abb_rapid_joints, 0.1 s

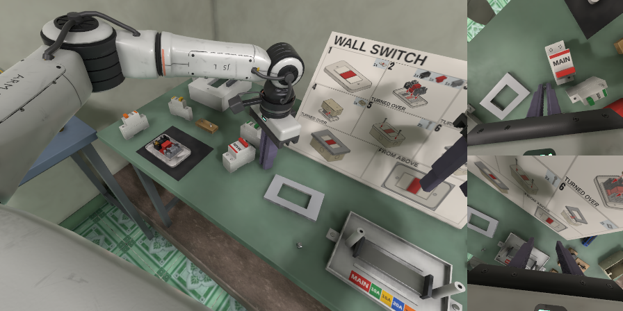R joints 113 39 -112 88 -72 84 29, 513 -222 122, 0 0 -100, 27 -96 0, 58. L joints 92 25 -100 83 -87 82 17, 515 117 16, 0 0 -100, 64 76 0, 9. Torso joints 339. Base. Head 25 48. Camera 141 34 456, 60 29 -74, 43 -90 0
T_ROB_R: MoveAbsJ [112.9,38.6,-111.6,87.9,-72.1,84.0,29.4], vmax, fine, tool0;
T_ROB_R: g_MoveTo 58.2;
T_ROB_L: MoveAbsJ [91.7,25.2,-99.6,82.9,-87.3,81.5,17.2], vmax, fine, tool0;
T_ROB_L: g_MoveTo 8.6;
Set_torso [339.0];
Set_base [0.0,0.0,0.0];
Set_head [25.3,48.0];

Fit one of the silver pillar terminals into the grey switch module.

T_ROB_L: MoveAbsJ [92.4,25.4,-99.2,83.2,-86.8,82.3,17.2], vmax, fine, tool0;
T_ROB_L: g_MoveTo 0.0;
Set_head [25.2,48.0];
